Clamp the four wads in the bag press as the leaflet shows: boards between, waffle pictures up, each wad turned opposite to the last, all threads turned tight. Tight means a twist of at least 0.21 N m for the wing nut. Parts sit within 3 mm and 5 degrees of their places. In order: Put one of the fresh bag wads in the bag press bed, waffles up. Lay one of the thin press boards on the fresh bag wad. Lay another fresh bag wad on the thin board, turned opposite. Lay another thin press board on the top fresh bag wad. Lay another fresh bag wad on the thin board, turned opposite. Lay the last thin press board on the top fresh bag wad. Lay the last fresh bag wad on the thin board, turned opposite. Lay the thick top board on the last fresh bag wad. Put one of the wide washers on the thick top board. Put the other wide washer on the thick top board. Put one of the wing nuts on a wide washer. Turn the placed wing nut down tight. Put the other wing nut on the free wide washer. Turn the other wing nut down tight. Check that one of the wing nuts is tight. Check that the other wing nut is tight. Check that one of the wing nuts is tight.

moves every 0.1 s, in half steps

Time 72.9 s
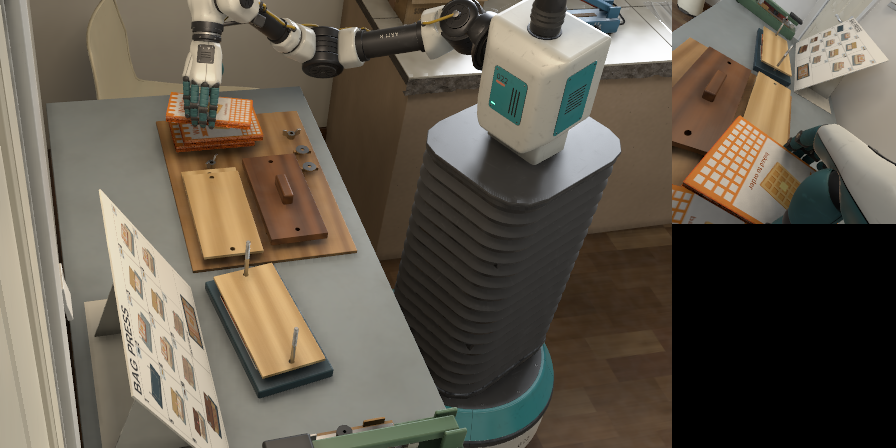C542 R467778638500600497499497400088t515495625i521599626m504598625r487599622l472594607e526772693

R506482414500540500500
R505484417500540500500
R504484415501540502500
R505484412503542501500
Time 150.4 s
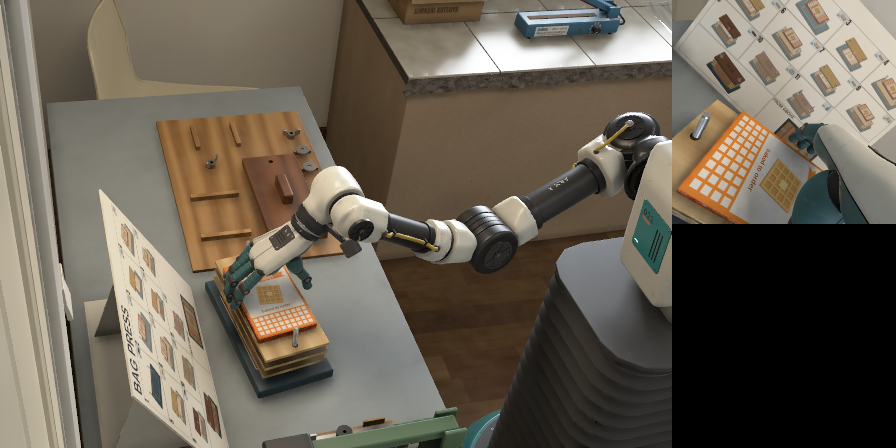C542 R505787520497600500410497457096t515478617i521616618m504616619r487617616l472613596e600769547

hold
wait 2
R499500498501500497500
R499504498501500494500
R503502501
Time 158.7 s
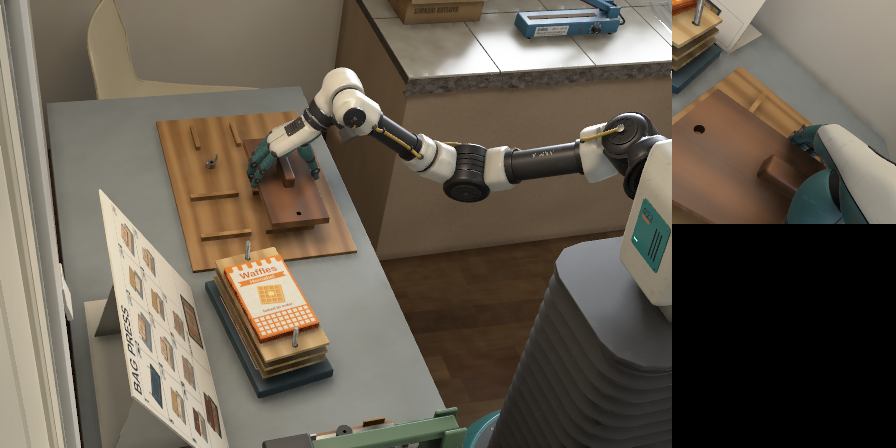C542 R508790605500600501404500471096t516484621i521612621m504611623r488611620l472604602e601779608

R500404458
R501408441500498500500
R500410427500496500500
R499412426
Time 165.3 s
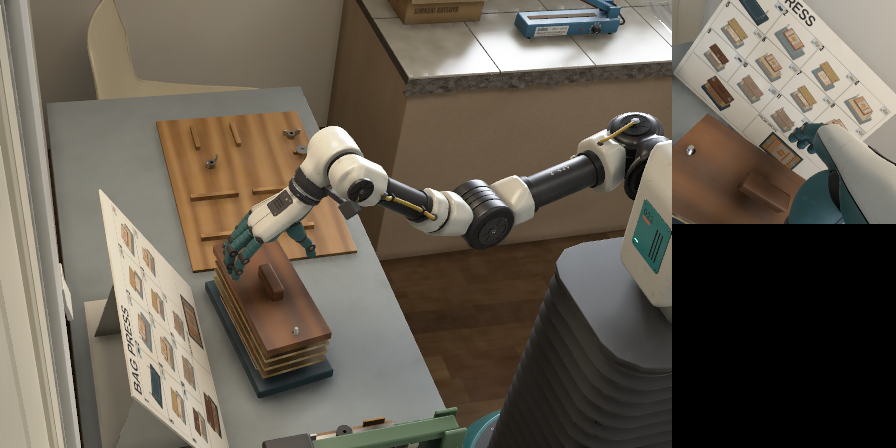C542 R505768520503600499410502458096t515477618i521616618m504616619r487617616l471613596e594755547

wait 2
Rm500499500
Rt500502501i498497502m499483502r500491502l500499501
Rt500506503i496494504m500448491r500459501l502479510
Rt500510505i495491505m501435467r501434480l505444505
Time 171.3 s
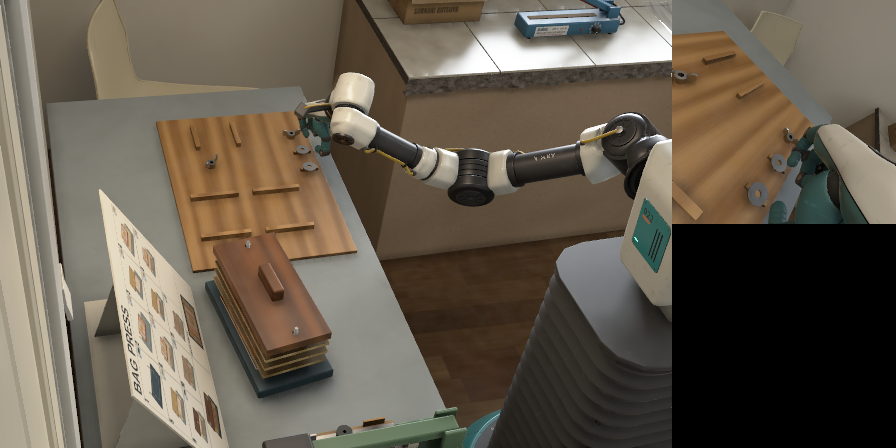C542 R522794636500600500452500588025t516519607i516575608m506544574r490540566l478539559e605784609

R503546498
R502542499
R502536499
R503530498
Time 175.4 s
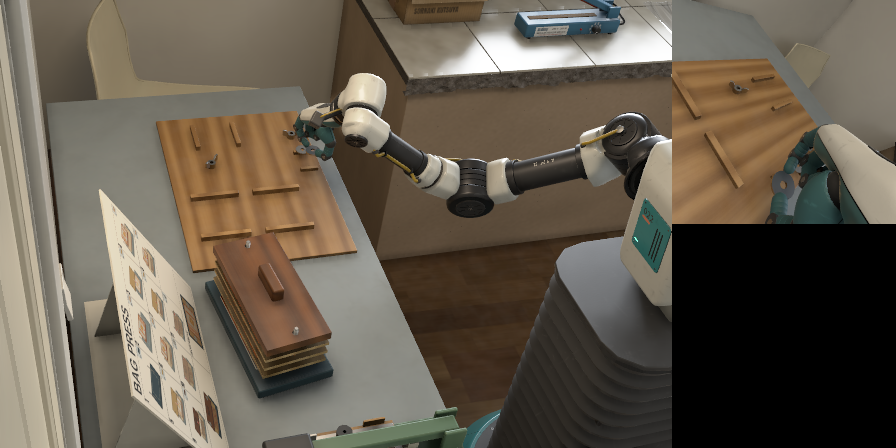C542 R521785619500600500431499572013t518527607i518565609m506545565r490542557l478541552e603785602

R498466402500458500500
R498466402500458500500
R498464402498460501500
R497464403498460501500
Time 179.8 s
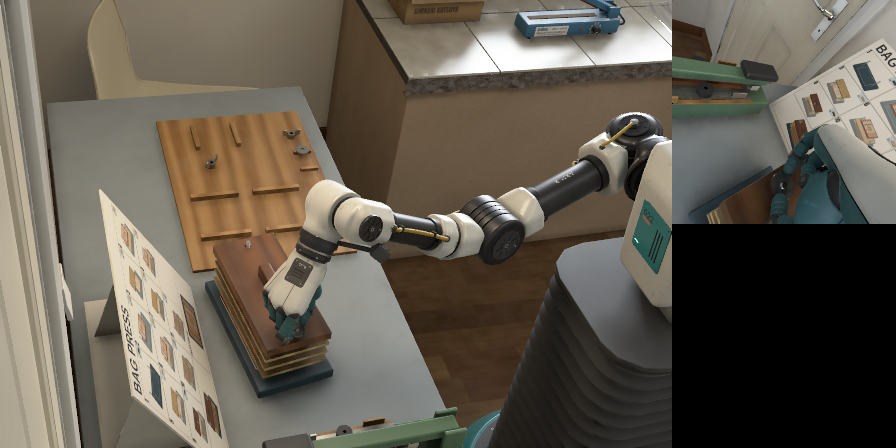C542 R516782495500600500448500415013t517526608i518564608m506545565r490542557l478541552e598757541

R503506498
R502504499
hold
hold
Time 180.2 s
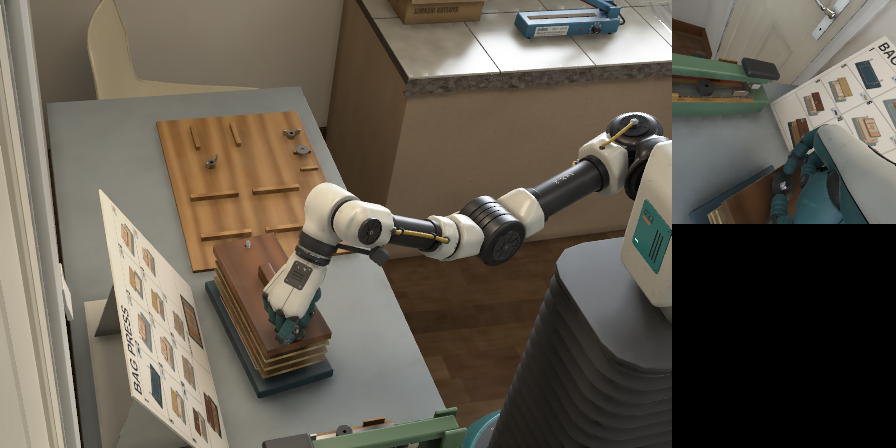C542 R516783495500600499448499415013t517526608i518564608m506545565r490542557l478541552e599758541

R504498500t499504497
hold
hold
hold
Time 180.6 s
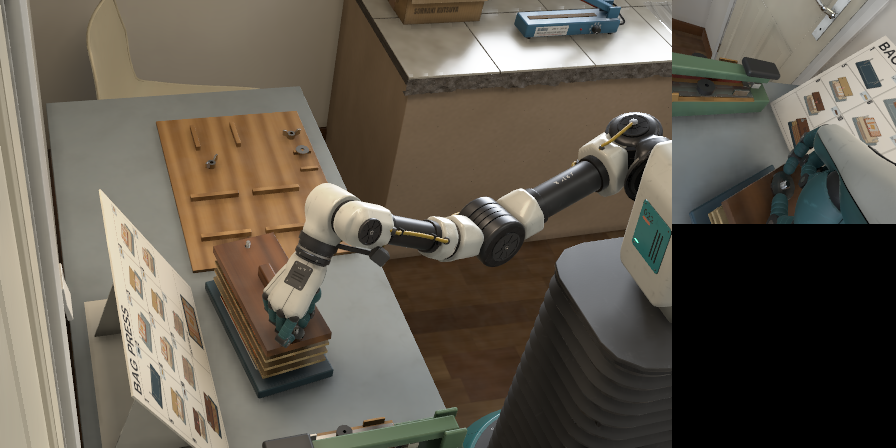C542 R516784495500600499448499415013t517526607i518565608m506545565r490542557l478541552e599758541

Rt500502499i501497499
Rt500499500i500499500
Rt500498500i500502500
Rt499495501i499505500
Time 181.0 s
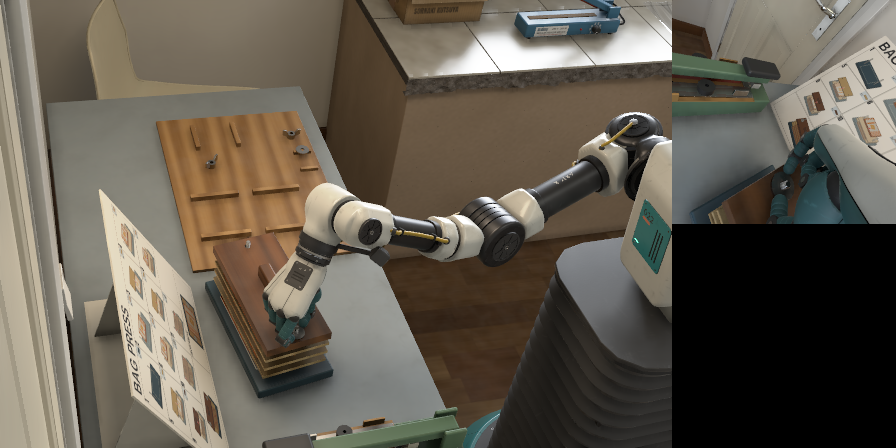C542 R516784495500600499448499415015t517525607i518566609m506545565r490542557l478541552e599758541

R502496499t499492500i499511500m500499502r500500502l500500502
Rt500495499i499508499m500499505r500500503
Rm500500506r500499504l501497503
Rm500500506r500500504l501498503
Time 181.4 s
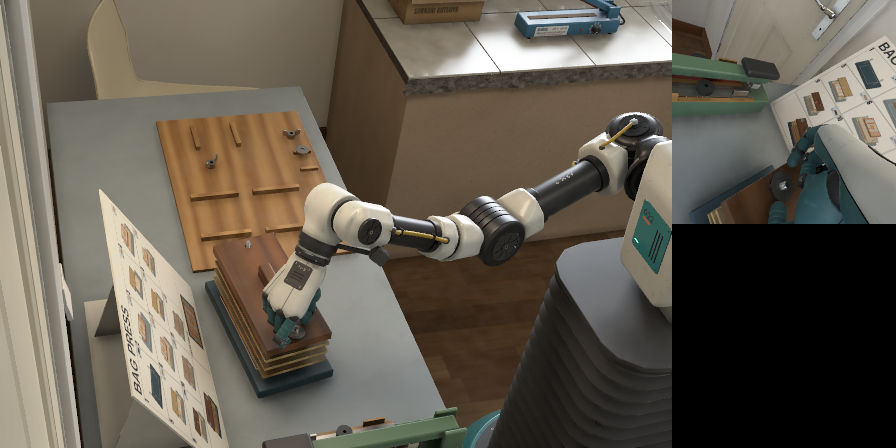C542 R516783495500600499448499415025t516519607i517575608m506544570r490541561l478540555e599758541

Rm500500504l500500503
Rm500500503r500500502l500500503
Rr500500502
hold
Rr500499501l501500501
Rr500499501
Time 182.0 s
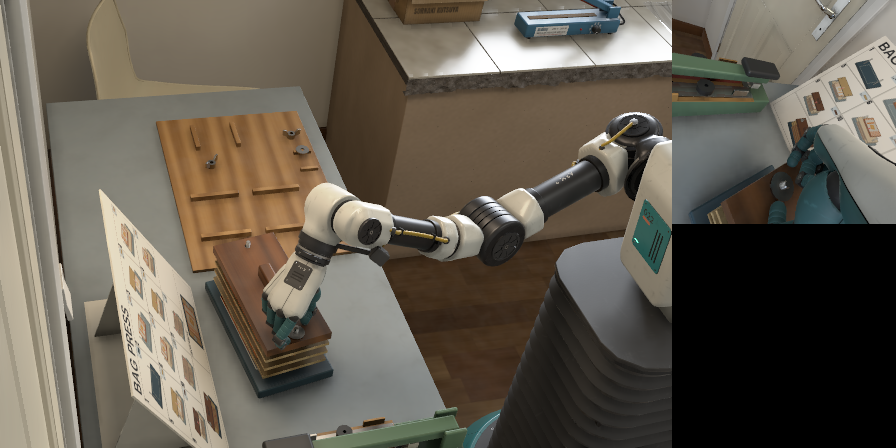C542 R516784495500600499448499415025t516519607i517575608m506544574r490541565l479539559e599758541

R504488500
R504480500
R503470498
R503462498
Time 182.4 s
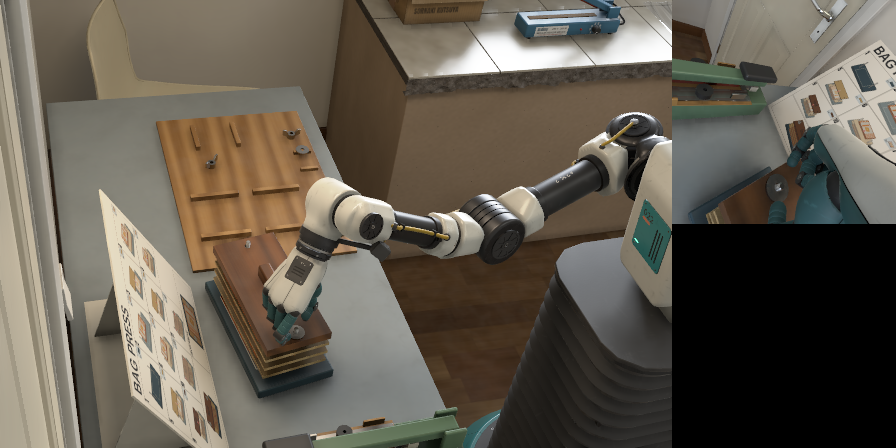C542 R516780495500600499448499415025t516519607i517575608m506544574r490541566l479539559e598757540

R503452498
R503448498
R502452499
R503460501
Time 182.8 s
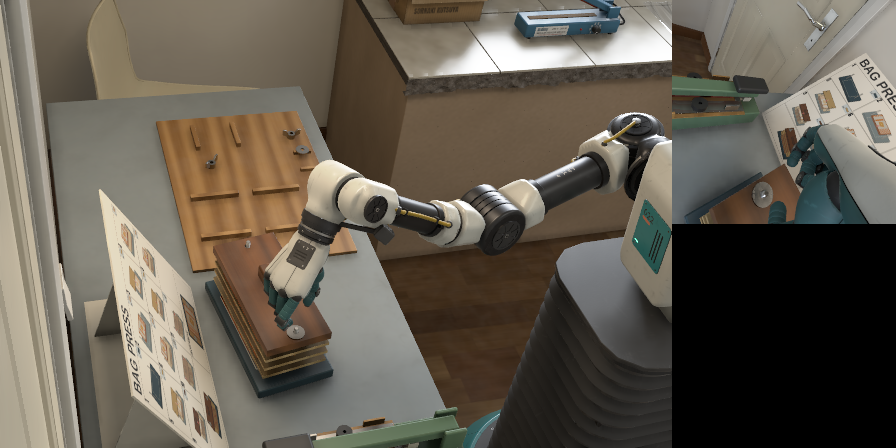C542 R516771495500600499448499414025t516519607i517575608m506544574r490541566l479539559e597751540

R503474501
hold
hold
hold
B502497500
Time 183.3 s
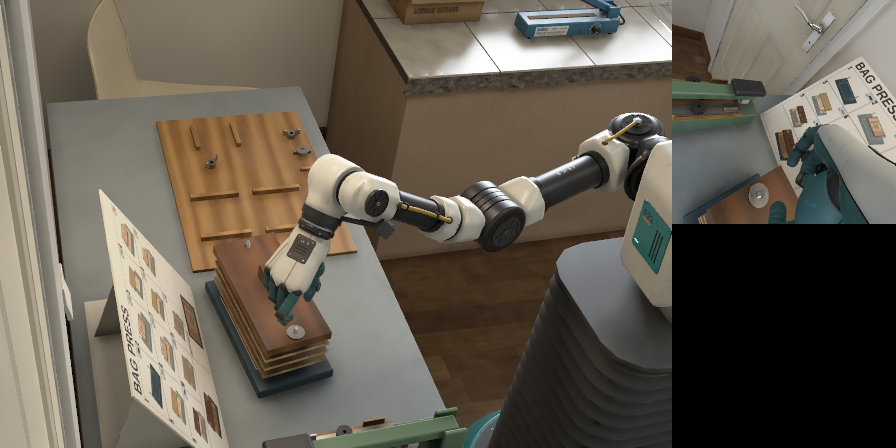C542 R516769495500600499448499415025t516519607i517575608m506544574r490541566l479539559e597749540

B509487500
B518475501
B526464501
B530458500
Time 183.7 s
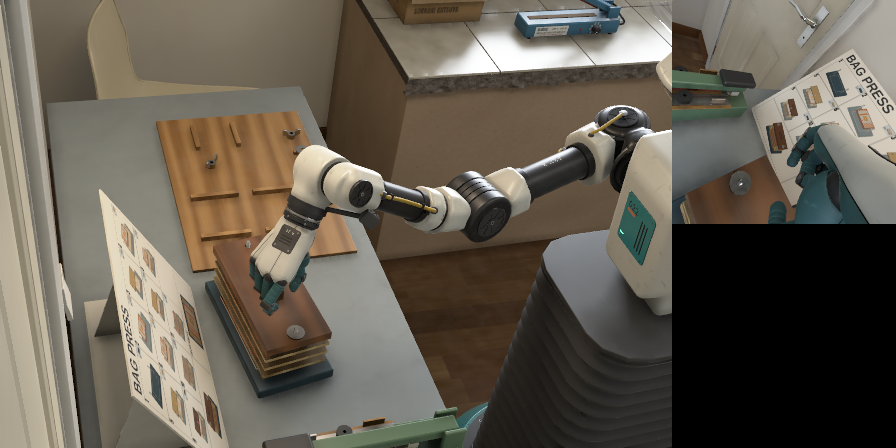C542 R507769501499600500448500414025t516519607i517575608m506544574r490541566l479539559e587749548

B531456501
B528460501
B522468501
B515479500
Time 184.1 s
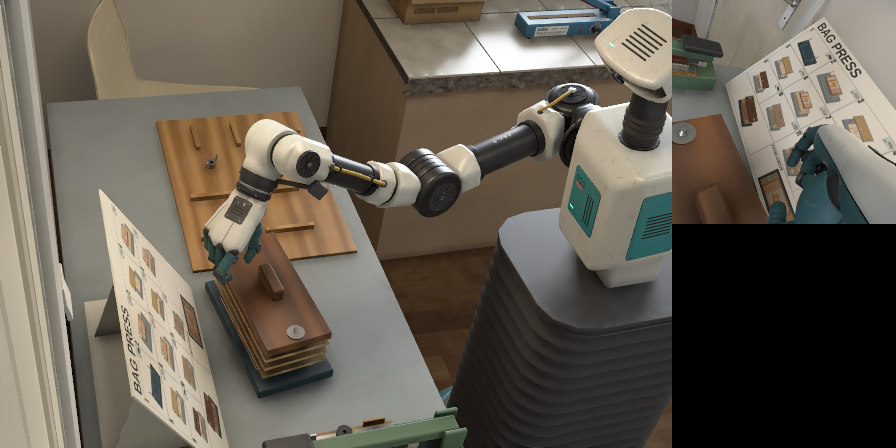C542 R489769515500600499448499414025t516519607i517575608m506544574r490541566l479539559e571749560

hold
hold
hold
hold
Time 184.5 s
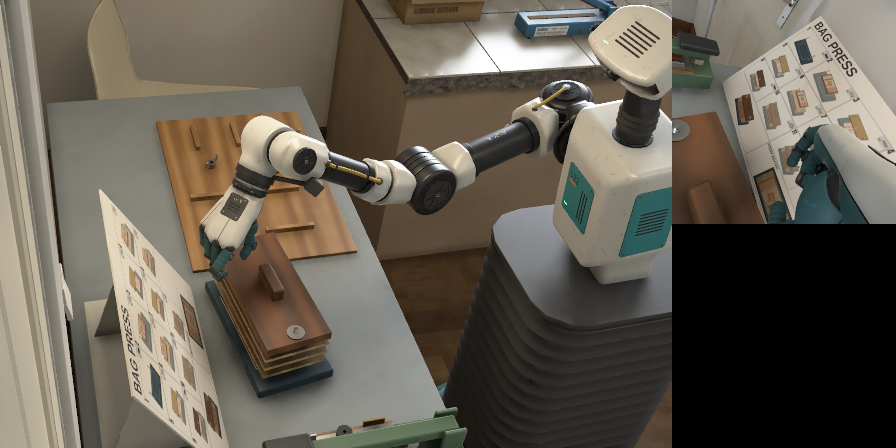C542 R489768515499600500449499414025t516519607i517575608m506544574r490541566l479539559e569749561

hold
hold
hold
hold
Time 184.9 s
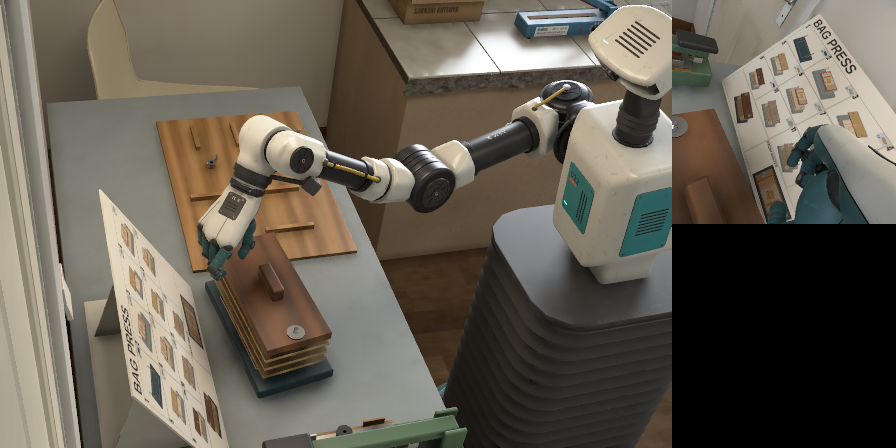C542 R488769516500600499448499414025t516519607i517575608m506544574r490541566l479539559e569749562

hold
hold
hold
R499496522497498499500
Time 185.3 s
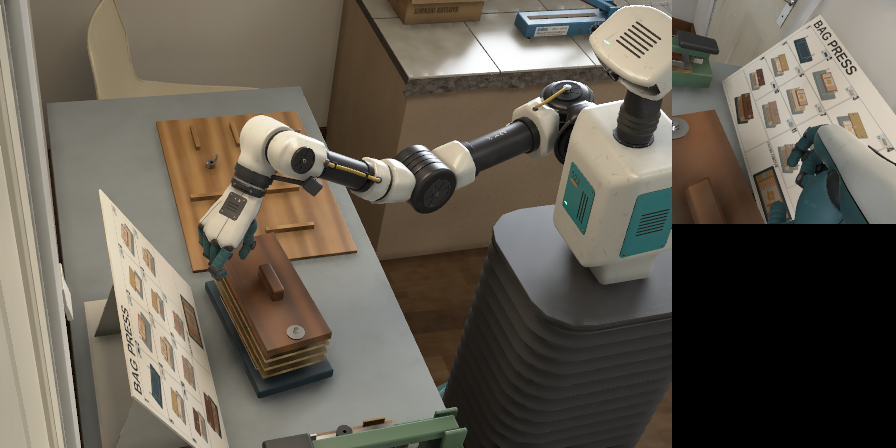C542 R488769516500600499448499414025t516519607i517575608m506544574r490541566l479539559e569749562

R495496548494498499500
R490498575492496498500
R489502589490494499500
R492506604488492500500
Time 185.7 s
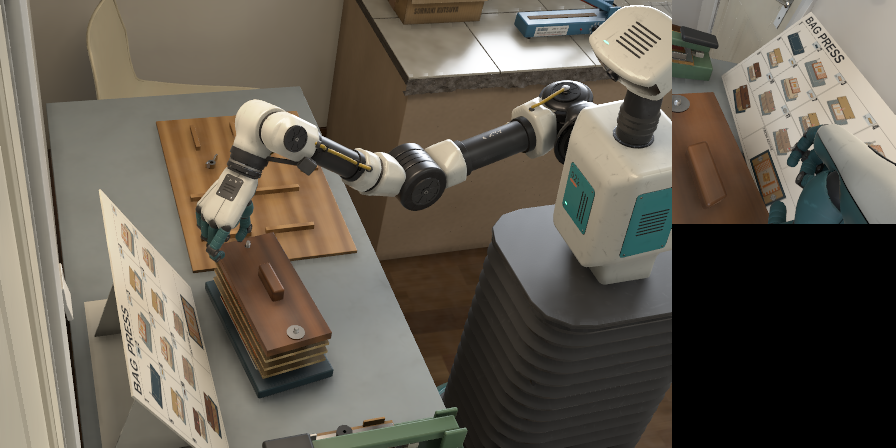C542 R486769529501600494451495413025t516519607i516575608m506544574r490541566l479539559e565755570

R494510612491492501500
R500512613494490501500
R504514613495490503500
R510516611495490503500
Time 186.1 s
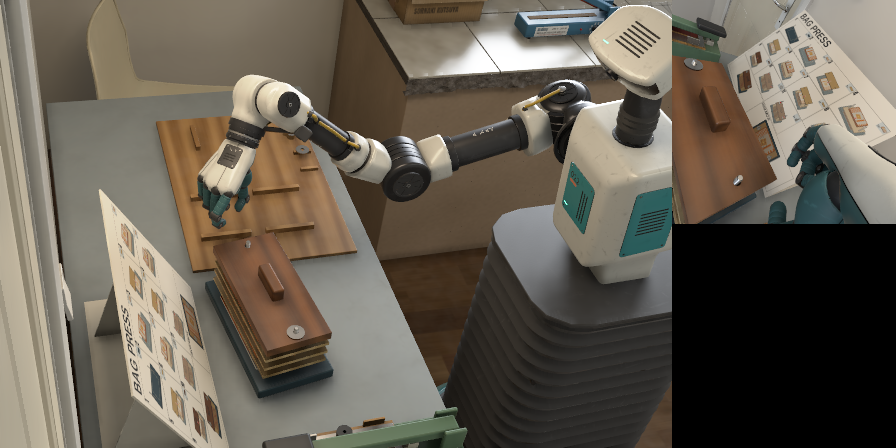C542 R485772552499599489456490411025t516519607i516575608m506544574r490541566l479539559e563763586

R513518612498490504500
R518520609499488503500
R522522608502488503500
R527522608502488503500
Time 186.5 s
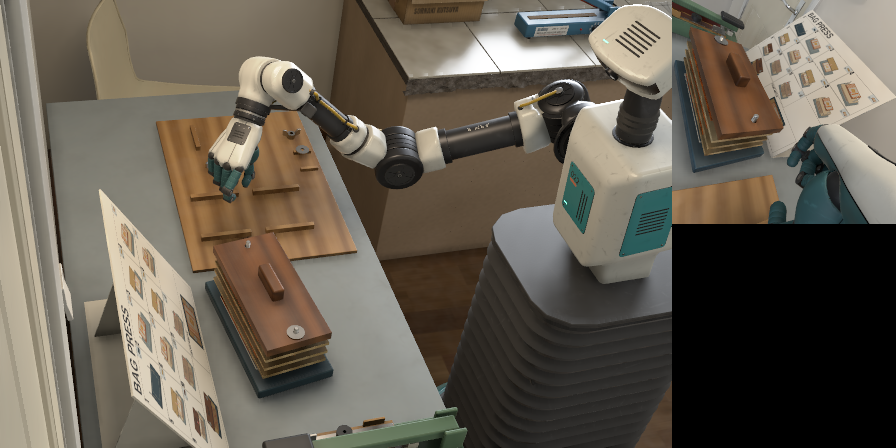C542 R487777574497599488464488408025t516519607i516575608m506544574r490541566l479539559e563770604

R530524606502490503500
R535524606504490502500
R538524603506488501500
R541522604506488501500
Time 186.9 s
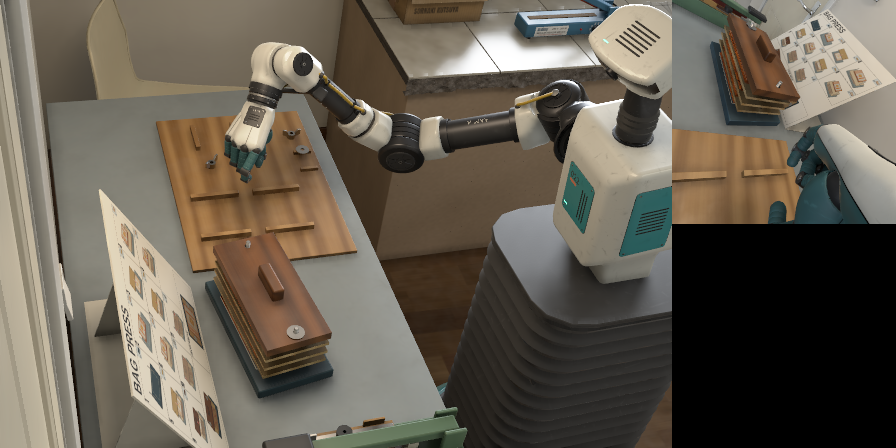C542 R493782596496599490471490405025t516519607i516575608m506544574r490541566l479539559e568775623

R543522603506490501500
R547520603506490499500
R548518600506490499500
R549516599505492497500
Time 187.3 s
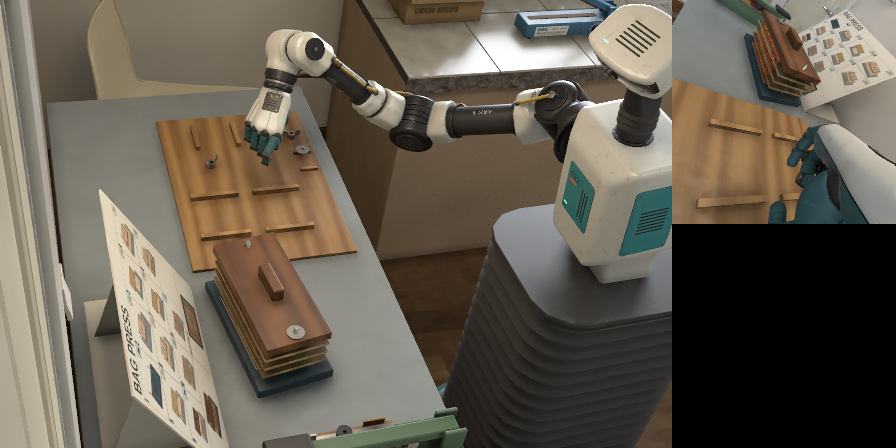C542 R501787617496600494478493403025t516519607i516575608m506544574r490541566l479539559e577775642

R552512599505494497500
R554508598505496497500
R553504597505496497500
R547502586505498497500
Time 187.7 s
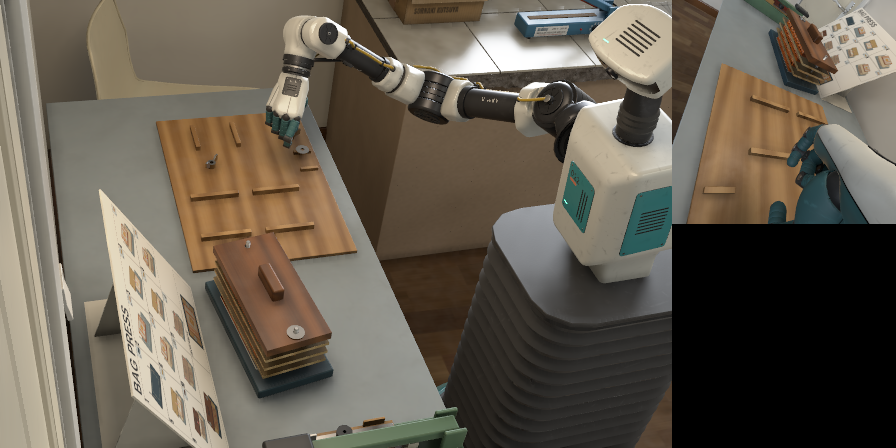C542 R511790638498600498482497402025t516519607i516575608m506544574r490541566l479539559e588769661

R539502570
R531510554503502498500
R521516538
R513512520
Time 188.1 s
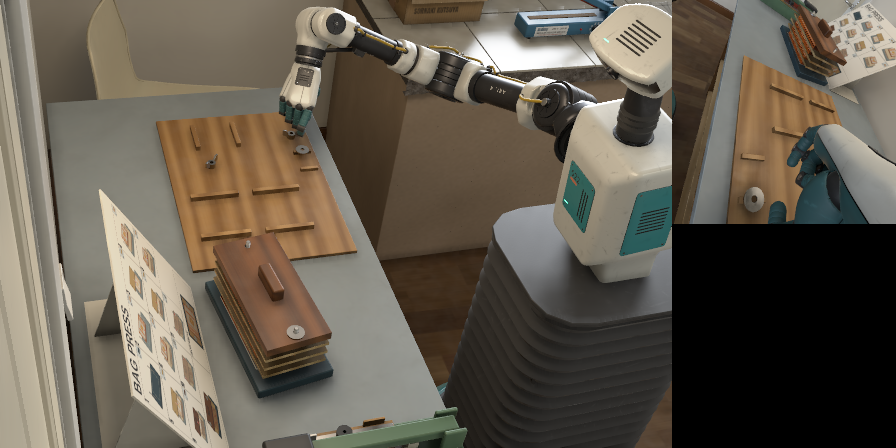C542 R517792650499600500481500402025t516519607i516575608m506544574r490541566l479539559e596763670

hold
hold
hold
R503514498
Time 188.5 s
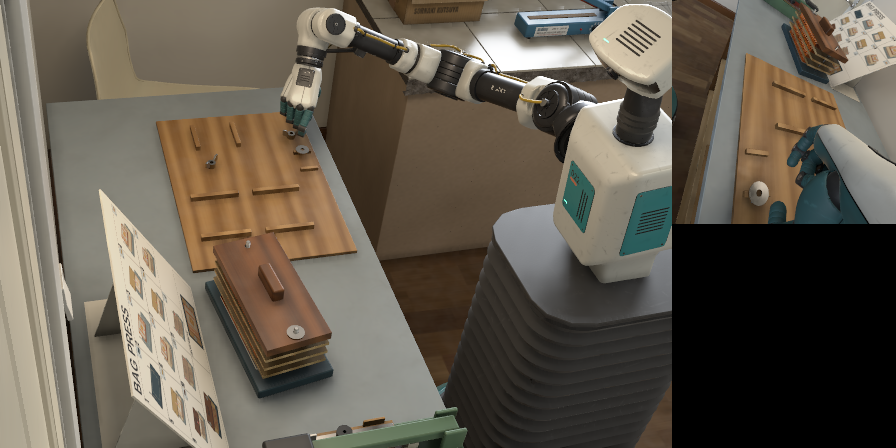C542 R518793651500600500481500402025t516519607i516575608m506544574r490541566l479539559e596762670

R503534498502500499500
R503544498
R501542497
R501538497500500500500
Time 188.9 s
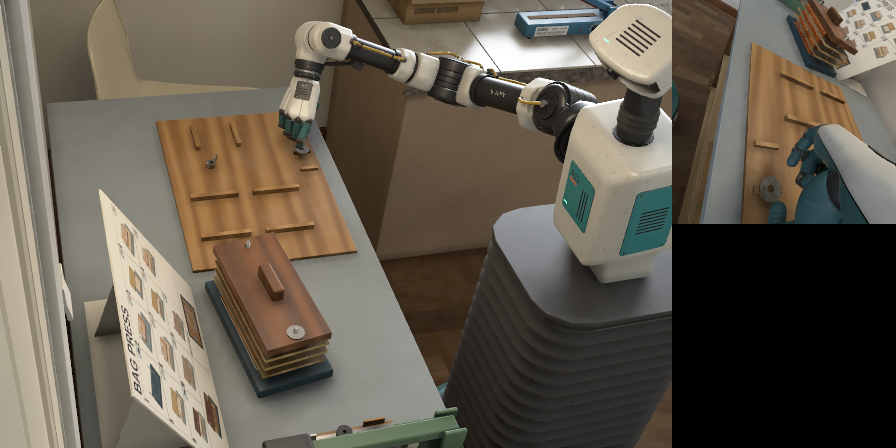C542 R517802651500600500481500402025t516519607i516575608m506544574r490541566l479539559e597766669

R503530498
R504522500
R503516498
R503512498
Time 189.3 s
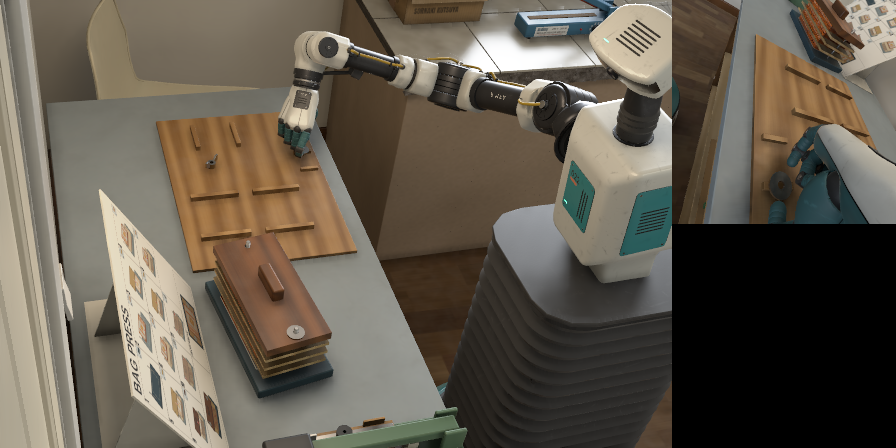C542 R517808651500600500481500402025t516519607i516575608m506544574r490541566l479539559e597768668

R502508499
R502504499
hold
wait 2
Rt500505500i500495500
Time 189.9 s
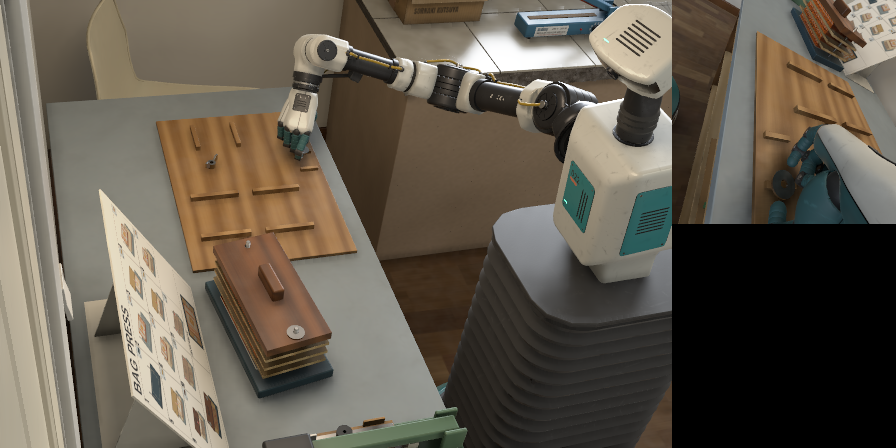C542 R517809651500600500481500402025t516519607i516575608m506544574r490541566l479539559e597769667

hold
Ri501495500
Ri501495500
Rt501502500i501495500
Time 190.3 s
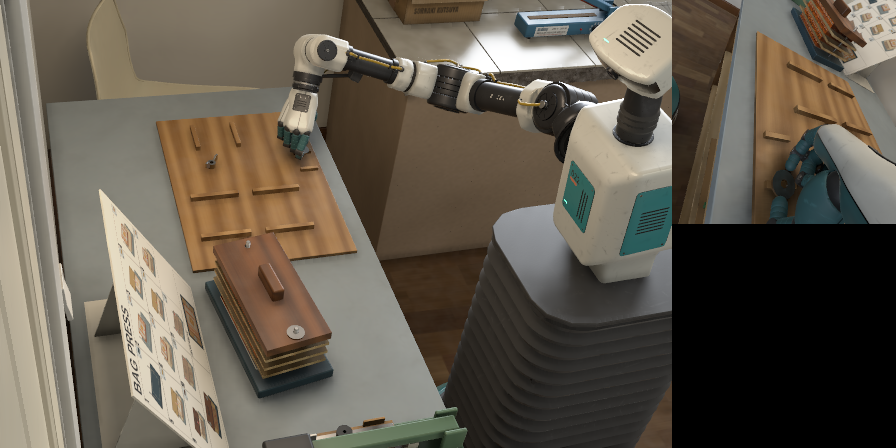C542 R517809651500600500481500402017t516524607i517568608m506544574r490541566l479539559e597769667

Rt501502500i500495500
Rt500503500i500495500
Rt500504500i500495500
Rt500501499i500498499
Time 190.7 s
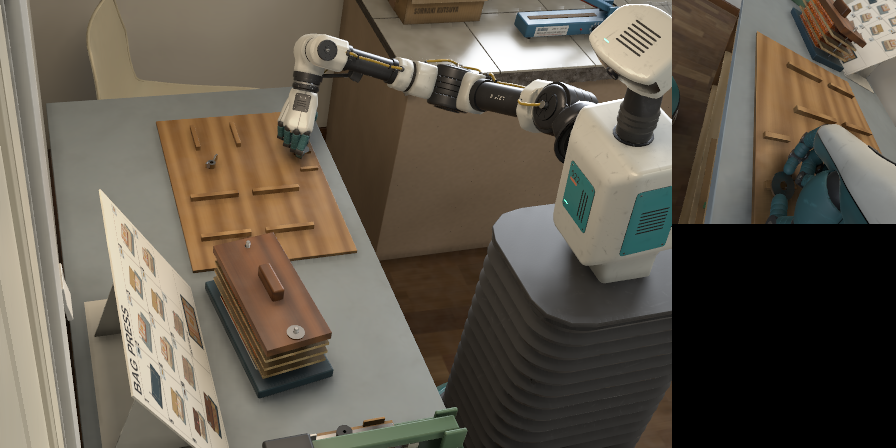C542 R517809650500600500481500402013t517526607i517564609m506544574r490541566l479539559e597769667

Rt500503498i501496498m500500497r500500498l500500498
Ri501496497r500500497
Rm500500497r500500497l501500497
Rm500500497r500500497
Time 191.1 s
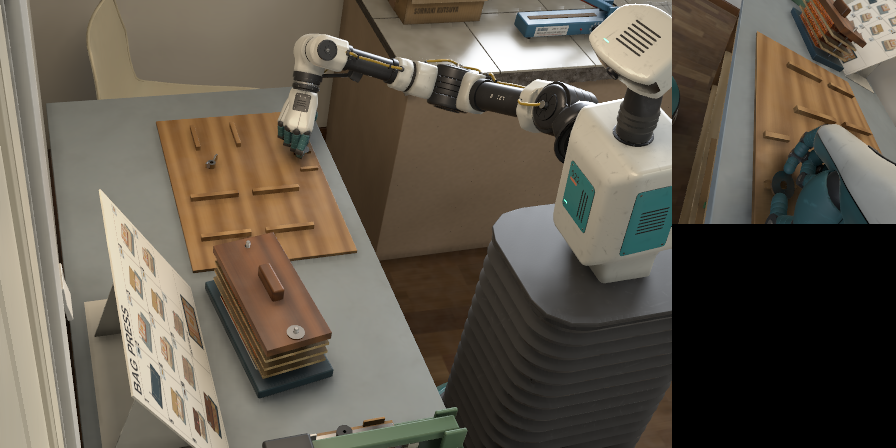C542 R517809651500600500481500402013t517526607i518565608m506544571r490540563l479539557e597769667

Rm500500497r500500497l501501498
Rm500500497r500500497l500500498
hold
R504492500m500500497r500501498l500500498
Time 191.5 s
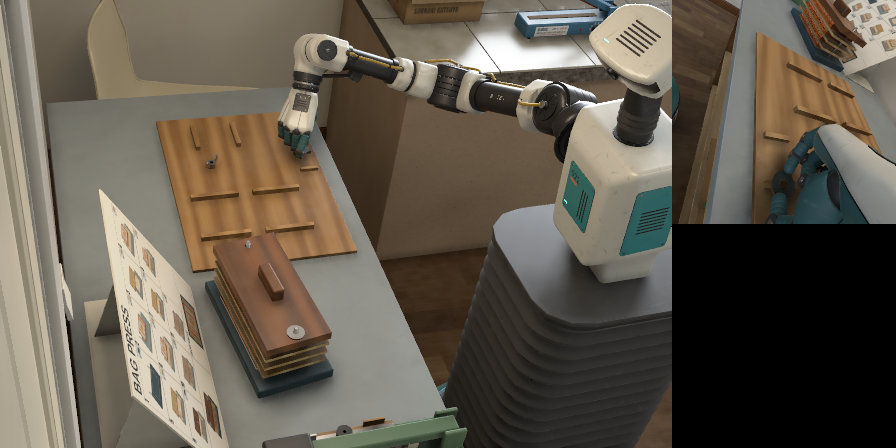C542 R517809651500600500481500402013t517527607i518565608m507544567r490540559l479539554e597769667

R504486500
R503480498
R503476498m500501499r500501499l500501499
R502470499
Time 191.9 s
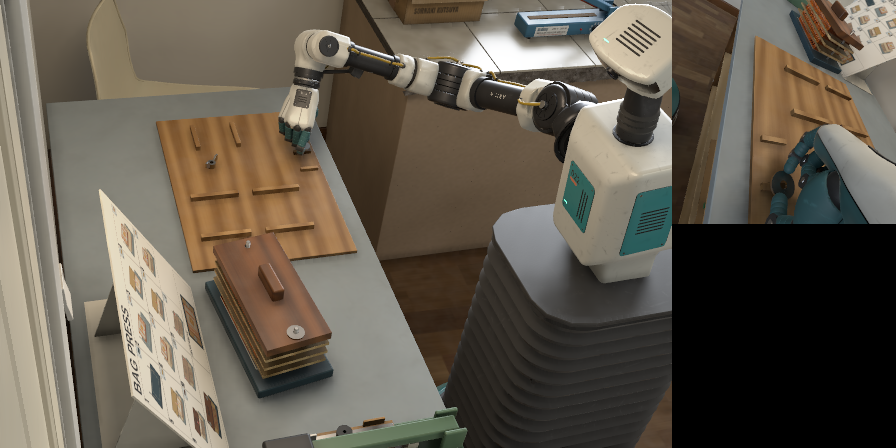C542 R518806651500600500481500402013t517527607i518565608m507545565r490542558l478540553e597768668

R502462499
R502452496
R502442492500502500500
R498434473500506500500
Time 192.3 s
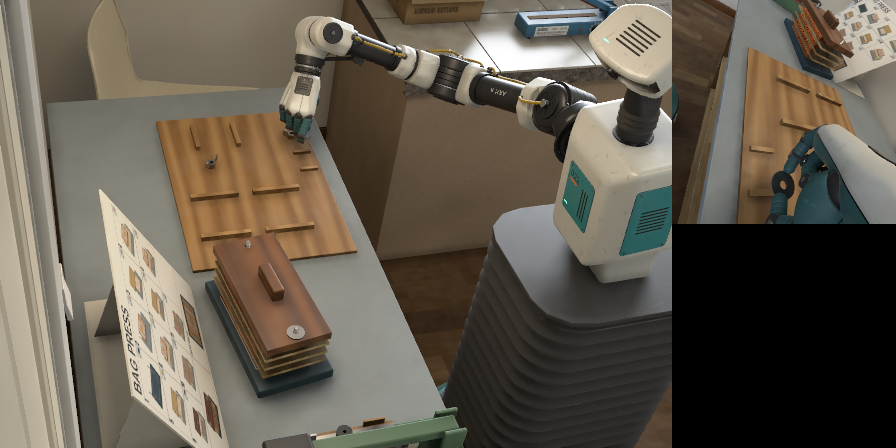C542 R517796650500600500480500402013t517527607i518565608m507545565r490542558l478541552e596765669

R491432447500510500500
R483446419500514500500
R478462400500518500500
R476470390500520500500
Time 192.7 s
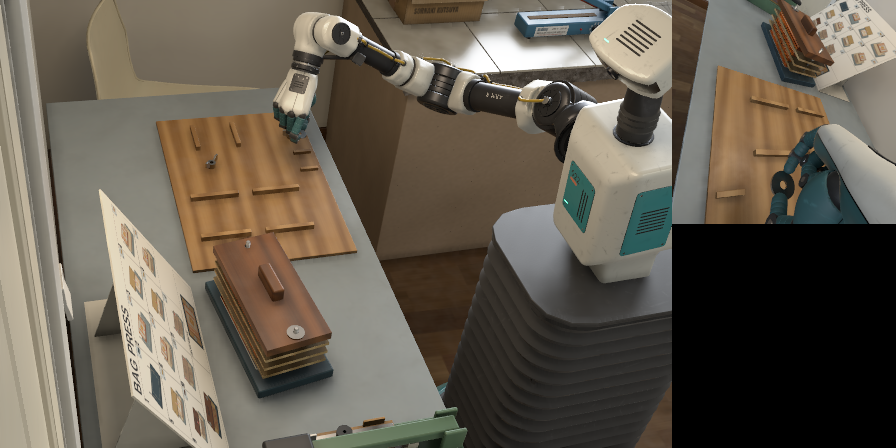C542 R513787633501600500470501405013t517527607i518565608m507545565r490542558l478541552e592768664

R476472390500522500500
R478472389500522500500
R478472389498520501500
R478472389499520503500
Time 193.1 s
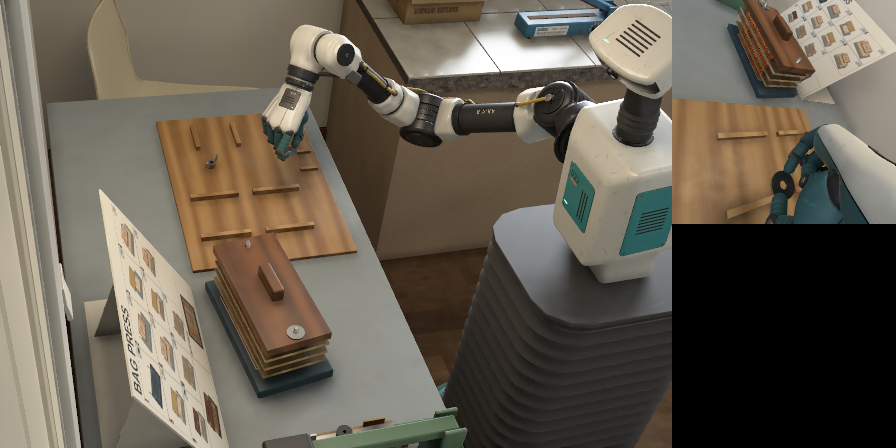C542 R509782611501600500456500410013t517527607i518565608m507545565r490542558l478541552e582778647

R476474390501520502500
R476474390500522500500
R475472388500522500500
R476472390501520502500
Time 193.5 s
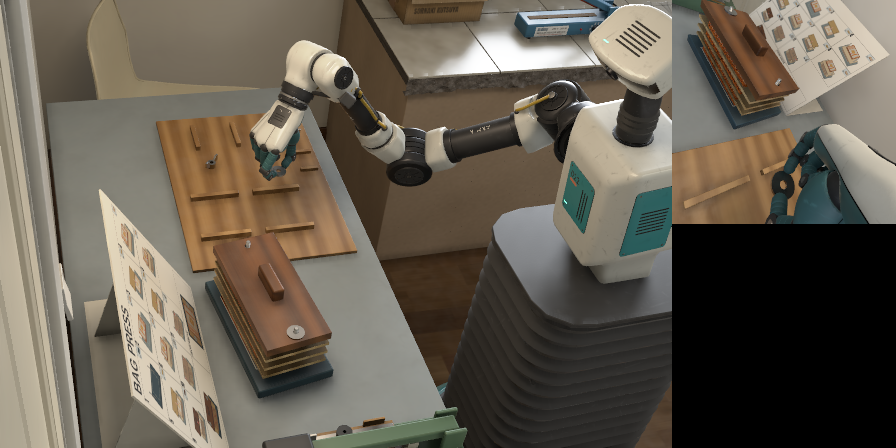C542 R504777589501600499443500418013t517527607i518565608m507545565r490542558l478541552e573783621

R478472389501520502500
R478472389501520502500
R476474390503520501500
R478474392503520501500
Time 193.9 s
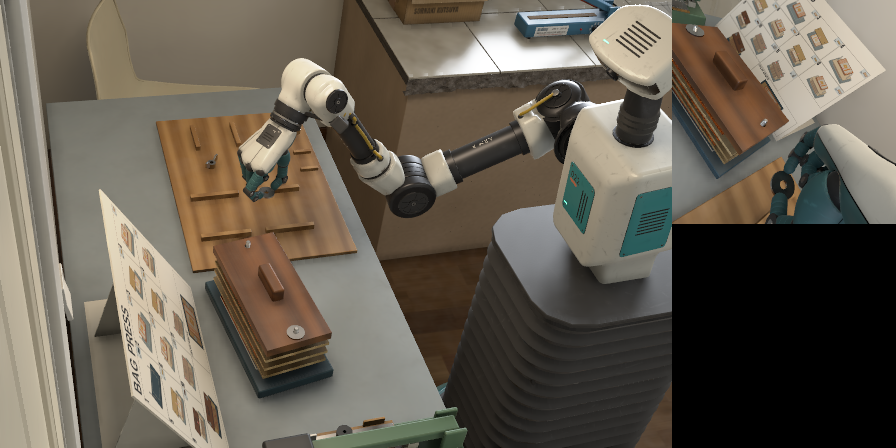C542 R499772567501600500432501426013t517527607i518565608m507545565r490542558l478541552e569779592

R479474393501520502500
R480478404501518502500
R483486419501516502500
R486502440501512502500
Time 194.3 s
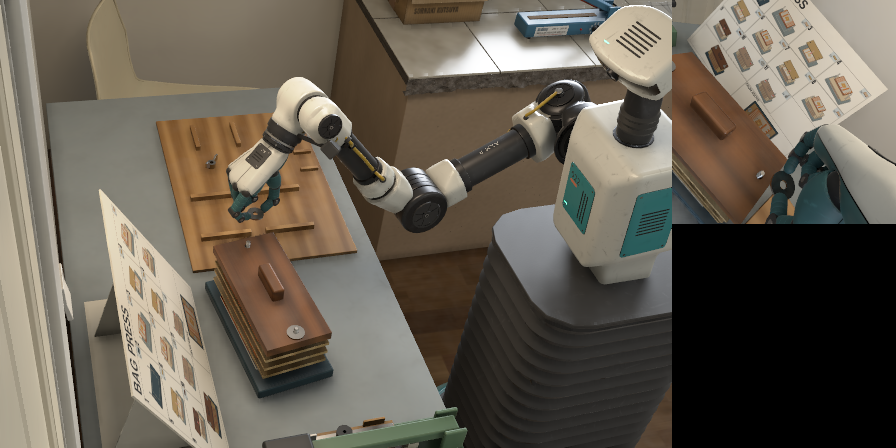C542 R495769548501600500424501435013t517527607i518565608m507545565r490542558l478541552e571772574

R491514456499508503500
R497512476498504501500
hold
hold
R502496499501500502500
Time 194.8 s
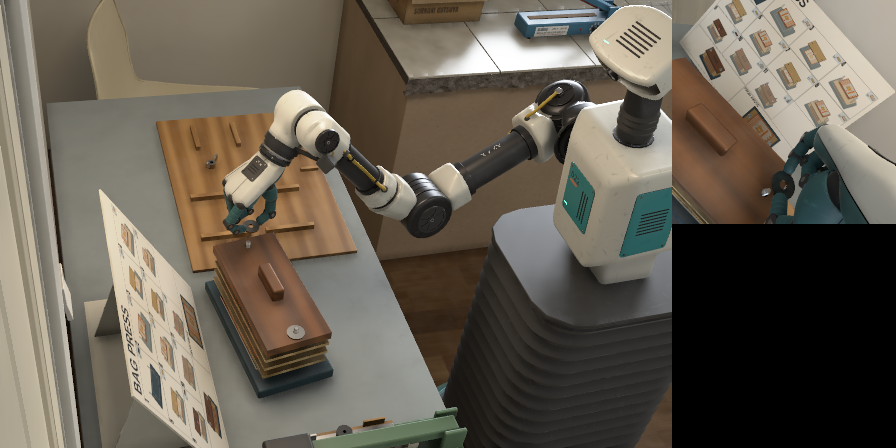C542 R494772544501600499422500437013t517527607i518565608m507545565r490542558l478541552e572771570

hold
R503496498
hold
R502506499
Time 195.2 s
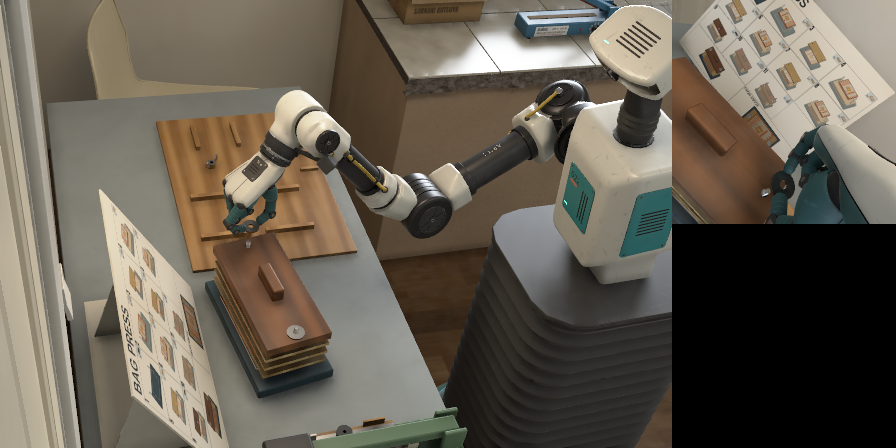C542 R494772544500600500422500437013t517527607i518565608m507545565r490542558l478541552e572771570

R500522500
R500532500
R500530500
R502522499
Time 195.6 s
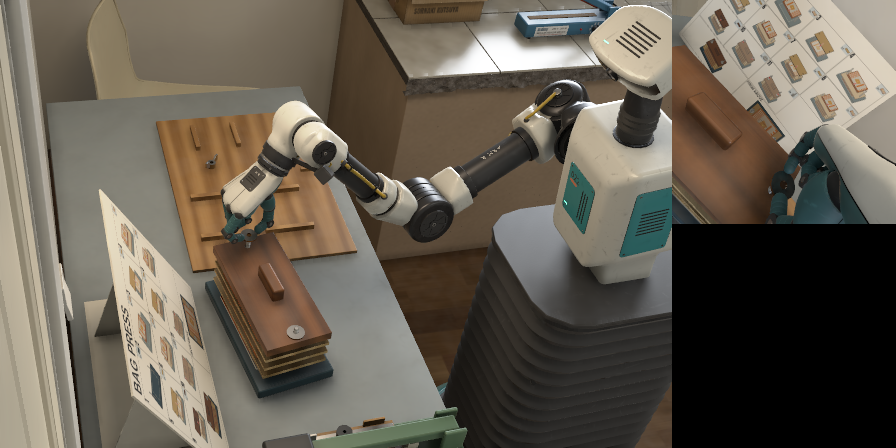C542 R493778544500600500422500437013t517527607i518565608m507545565r490542558l478541552e574775570

R502516499
R502510499
R502504499
R503504498
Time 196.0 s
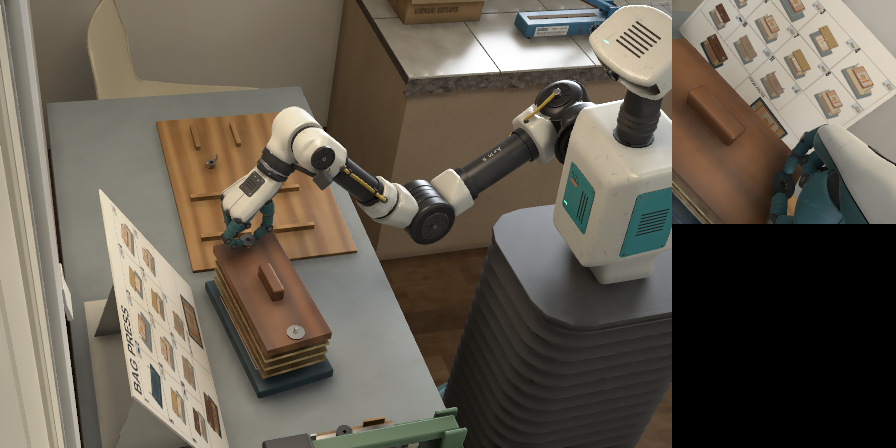C542 R493780544500600500422500437013t517527607i518565608m507545565r490542558l478541552e575776571

R503504498
R503504498
R502506499
R502506499
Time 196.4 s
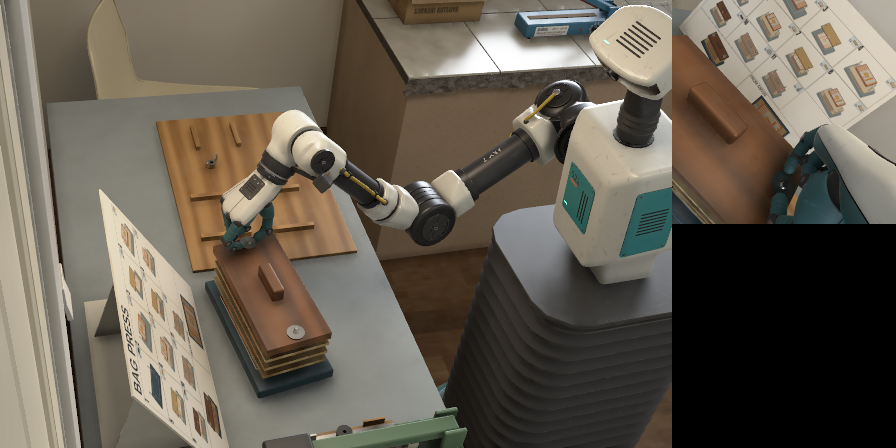C542 R493782544500600500422500437013t517527607i518565608m507545565r490542558l478541552e575777571

R502506499
R503504498
hold
hold
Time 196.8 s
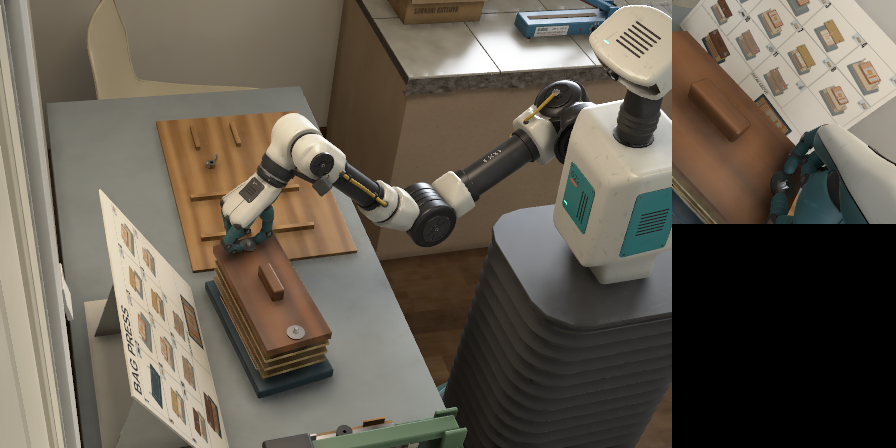C542 R493784544500600500422500437013t517527607i518565608m507545565r490542558l478541552e576778571

hold
Rt499501499i500498499
Rt499500500i500499500
Rt500498500i500502500
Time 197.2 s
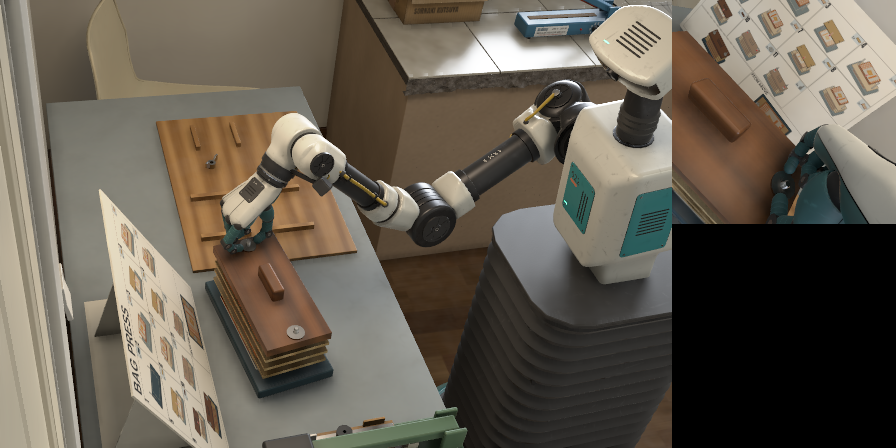C542 R493783544500600500422500437014t517526607i517565608m507545565r490542558l478541552e576778571

Rt500495501i500504500
Rt500492501i499510499m500499502r500500502l500500502
Rt499494500i499508500m500499505r500499505l500499504
Rt499498499m500499507r500500504
